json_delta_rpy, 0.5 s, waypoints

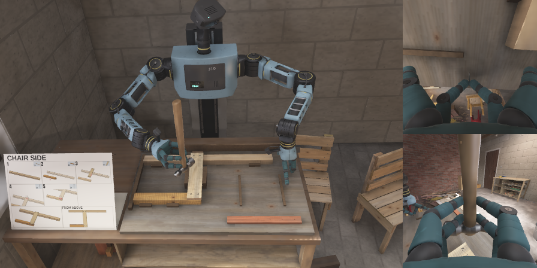R 674 -74 240, 60 80 1, 80 -60 2, 16, tips 19 -16 130, 19 16 131, -19 17 131, -19 -17 130. L 534 348 45, 0 8 -100, -100 -3 0, 112, tips 19 92 115, 19 -92 115, -19 -9 132, -19 7 132. Base. Camera 1608 74 1083, -79 -6 -61, -3 100 -6

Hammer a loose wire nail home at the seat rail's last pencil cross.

{"right": {"position": {"x": -0.4, "y": 0.1, "z": 1.0}, "rotation": {"roll": 0.1, "pitch": 0.0, "yaw": 0.0}, "grip": 0.01, "thumb": {"thumb_x": 0.2, "thumb_y": 23.9, "thumb_z": -12.0}, "index": {"index_x": -1.0, "index_y": -37.1, "index_z": -24.0}, "middle": {"middle_x": -1.0, "middle_y": -36.9, "middle_z": -24.0}, "ring": {"ring_x": -1.0, "ring_y": 37.1, "ring_z": -23.0}}, "left": {"position": {"x": 0.5, "y": -18.1, "z": 31.7}, "rotation": {"roll": -6.6, "pitch": -0.2, "yaw": 5.4}, "thumb": {"thumb_x": 0.0, "thumb_y": 0.2, "thumb_z": -0.2}, "index": {"index_x": 0.0, "index_y": 0.7, "index_z": 0.5}, "middle": {"middle_x": 0.0, "middle_y": 1.6, "middle_z": -0.5}, "ring": {"ring_x": 0.0, "ring_y": -1.2, "ring_z": -0.9}}}
